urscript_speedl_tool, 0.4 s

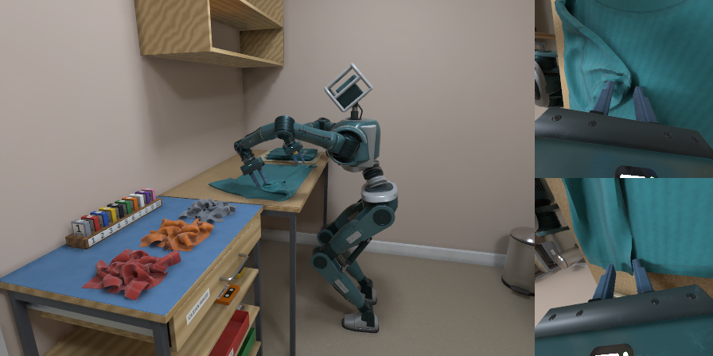R 199 468 2026, 45 88 -14, -84 47 26, 30. L -38 465 1559, 45 88 -14, -84 47 27, 34. Base. Camera 1303, -1 27 96, 100 2 0

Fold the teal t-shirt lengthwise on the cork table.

speedl(in_tool([0.007, -0.008, -0.039, -0.51, 0.00, 0.00]), a=5) # right
rq_move(186) # right
speedl(in_tool([0.000, 0.015, -0.096, -0.51, 0.01, 0.00]), a=5) # left
rq_move(167) # left
set_base([0.000, 0.000, 0.000])
